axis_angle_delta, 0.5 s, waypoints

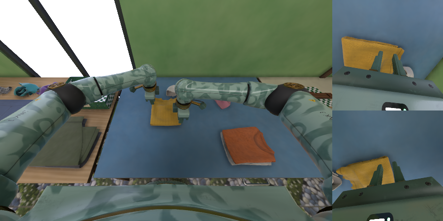R 448 -76 861, -2 0 -100, -100 -1 2, 28. L 574 82 866, 16 1 -99, 99 2 16, 28. Base. Head 0 54. Camera 137 0 1370, 58 0 -81, 0 -100 0

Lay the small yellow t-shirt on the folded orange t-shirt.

right position: 0.5 0.6 -2.2
left position: -9.2 -0.4 -2.2; rotation: -0.01 1.00 -0.01 7.8
base: 0.0 0.0 0.0
head: -0.5 -0.2
